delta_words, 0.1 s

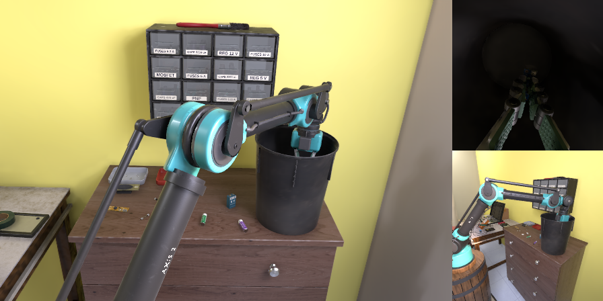R 249 550 975, -2 99 -11, 94 -1 -34, 5. Camera 680, 2 42 91, 100 -4 0

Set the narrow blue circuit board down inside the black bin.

R right 4 down 45 away 2 tipnear 1 tipleft 1 close 5
